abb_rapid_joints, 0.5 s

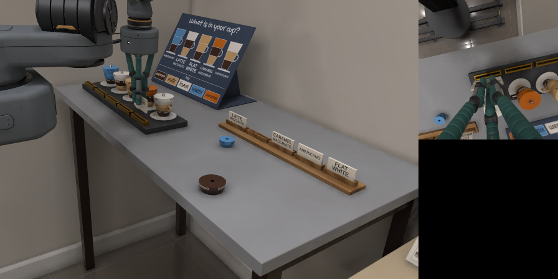R joints 17 -66 44 97 -8 43 5, 473 272 88, 0 5 -100, -50 87 5, 10. Torso joints 834. Base. Camera -19 -727 444, 55 74 -39, 81 -58 5
MoveAbsJ [16.7,-65.5,44.3,96.6,-7.7,43.0,5.0], vmax, fine, tool0;
g_MoveTo 9.6;
Set_torso [833.6];
Set_base [0.0,0.0,0.0];

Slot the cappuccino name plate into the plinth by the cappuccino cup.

MoveAbsJ [17.3,-66.1,46.5,96.8,-6.2,39.8,5.4], vmax, fine, tool0;
g_MoveTo 0.0;
Set_base [0.0,0.1,0.0];
